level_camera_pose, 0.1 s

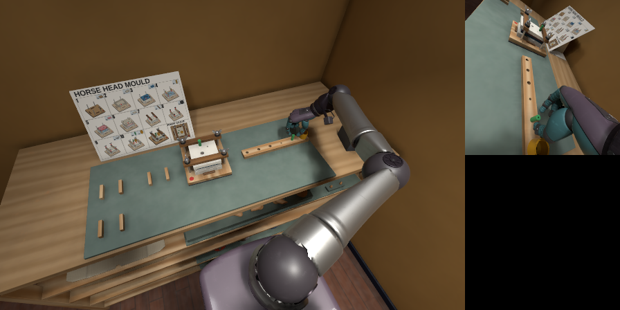R 271 680 659, 0 100 0, -98 0 22, 12, tips 15 28 124, 15 66 125, 6 43 74, -10 40 66, -21 39 60. Base. Camera 751, 0 78 62, 100 0 0
R568670415500600500402500522012t500500500i500500500m500500500r500500500l500500500 B500500500

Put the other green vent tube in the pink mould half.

R568673415500600500402500522012l501500500
